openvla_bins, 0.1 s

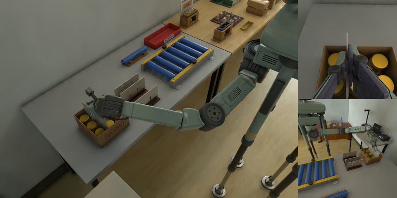R -258 35 969, -55 4 84, 68 -57 47, 2. Base. Camera 880, -4 -67 -74

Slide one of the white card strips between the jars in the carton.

128 134 135 128 127 127 0 128 128 128
